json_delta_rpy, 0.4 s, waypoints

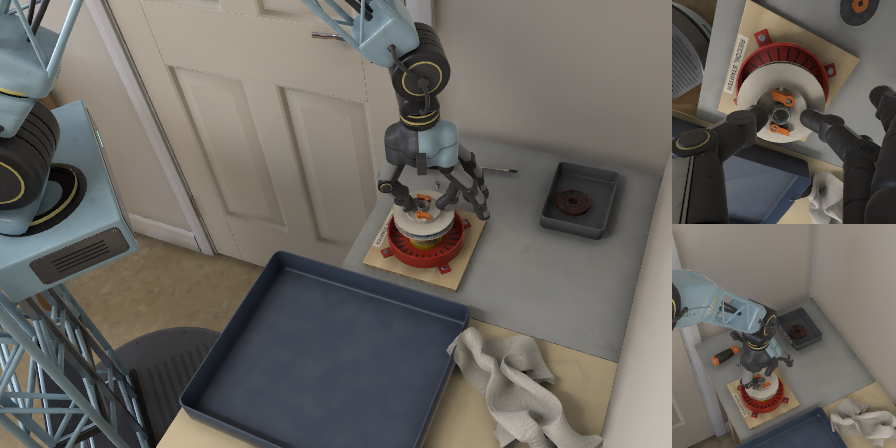R 635 -223 114, 0 -1 -100, 87 -49 0, 33, tips 0 -29 176, 30 94 176, 0 27 179, -30 95 176. Base. Camera 276 -908 936, 19 65 -74, 90 -42 -14

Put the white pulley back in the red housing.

{"arm": {"position": {"x": 0.1, "y": -0.6, "z": -2.2}, "rotation": {"roll": 0.2, "pitch": -0.2, "yaw": 0.0}, "grip": 0.12, "thumb": {"thumb_x": 0.0, "thumb_y": 10.3, "thumb_z": -2.9}, "index": {"index_x": 0.0, "index_y": 0.1, "index_z": -0.1}, "middle": {"middle_x": 0.0, "middle_y": -16.4, "middle_z": -5.1}, "ring": {"ring_x": 0.0, "ring_y": 0.2, "ring_z": -0.3}}, "base": {"forward": 0.2, "left": 0.0, "turn_left": 0.0}}
